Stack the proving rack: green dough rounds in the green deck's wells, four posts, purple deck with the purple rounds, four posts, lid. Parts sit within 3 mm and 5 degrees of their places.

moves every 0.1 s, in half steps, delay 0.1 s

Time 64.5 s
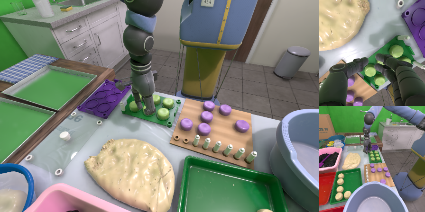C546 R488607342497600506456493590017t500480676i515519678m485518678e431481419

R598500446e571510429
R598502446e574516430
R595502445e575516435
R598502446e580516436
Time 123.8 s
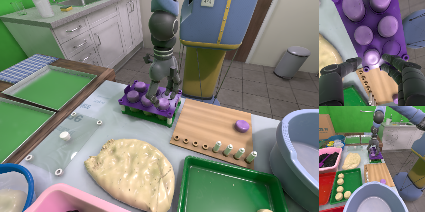C546 R504601354500600500570500572054t500461676i515538678m485537678e434469423

R601508477e563506435
R611520473e572516427
R613522474e576520429
R613522477e576522433
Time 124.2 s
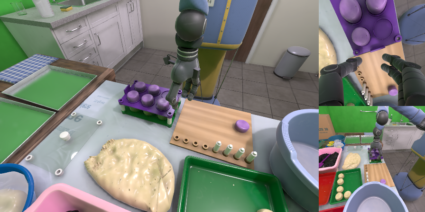C546 R521602349500600500570500572054t500461676i515538678m485537678e445470412

R614522476e580524436
R614524476e584524438
R612522475
R612522475
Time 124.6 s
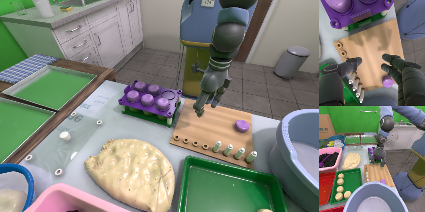C546 R548608343499600500570500572054t500461676i515538678m485537678e468475396

R612522475
R612524475e591530453
R604520478e589524461
R584516483e571522470
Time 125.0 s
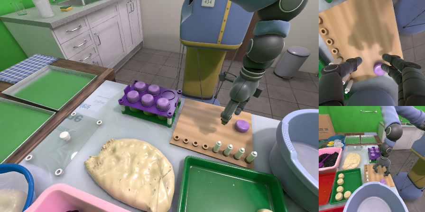C546 R568613339499600500570500572054t500461676i515538678m485537678e482479388

R556510488e542520481
R527504495e520512490
R509500499
hold
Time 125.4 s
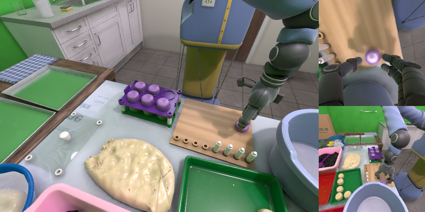C546 R580616336499600500570500572054t500461676i515538678m485537678e494482383

hold
R501516502
R502534503
R502540503
